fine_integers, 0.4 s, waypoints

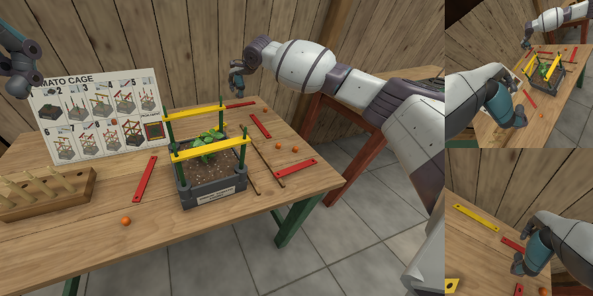R 892 -526 102, 3 3 -100, 97 -23 2, 23, tips 24 28 134, 25 88 135, 9 55 93. L 519 77 395, 0 0 -100, -71 70 0, 23, tips 24 -28 133, 25 -89 135, 9 -54 93. Base. Head -32 43. Camera 248 -44 494, 62 -39 -68, -53 -85 0
89180,-52650,10204,-24593,-19501,-608,2287,2378,2820,13353,2501,8826,13508,887,5467,9309,51936,7714,39513,12146,-28965,66,2332,2429,-2790,13331,2487,-8890,13499,855,-5435,9277,0,0,0,-5635,7536

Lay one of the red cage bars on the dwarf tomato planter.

93597,-59079,4331,-24866,-19633,-289,2308,2383,2813,13355,2417,8838,13488,889,5471,9236,51959,7712,39508,12140,-28955,66,2356,2432,-2786,13333,2475,-8967,13469,857,-5478,9229,1,-3,1,-5610,7531
